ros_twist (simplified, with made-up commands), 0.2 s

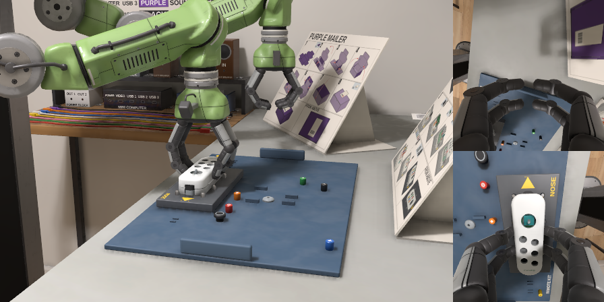R 389 2 51, 1 0 -100, -100 -1 -1, 41, tips 18 -27 146, 18 30 146, -18 30 146, -18 -28 146. L 454 314 109, 0 -1 -100, 95 32 0, 12, tips 18 14 130, 18 -14 130, -18 -15 131, -18 14 131. Base. Camera 692 -898 331, -27 93 -25, 96 28 -1

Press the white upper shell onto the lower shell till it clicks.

right_twist: {linear: {x: 0.001, y: 0.001, z: -0.037}, angular: {x: -0.01, y: -0.01, z: 0.00}}
right_gripper: {position: 0.027}
right_thumb: {thumb_x: 0.000, thumb_y: 0.000, thumb_z: 0.000}
right_index: {index_x: 0.000, index_y: -0.005, index_z: -0.006}
right_middle: {middle_x: 0.000, middle_y: -0.010, middle_z: -0.006}
right_ring: {ring_x: 0.000, ring_y: 0.007, ring_z: -0.003}
left_twist: {linear: {x: -0.002, y: -0.001, z: 0.001}, angular: {x: 0.00, y: 0.00, z: 0.00}}
left_gripper: {position: 0.013}
left_thumb: {thumb_x: 0.000, thumb_y: 0.000, thumb_z: 0.000}
left_index: {index_x: 0.000, index_y: 0.000, index_z: 0.000}
left_middle: {middle_x: 0.000, middle_y: 0.000, middle_z: 0.000}
left_ring: {ring_x: 0.000, ring_y: 0.000, ring_z: 0.000}
cmd_vel: {linear: {x: 0.000, y: 0.000}, angular: {z: 0.00}}
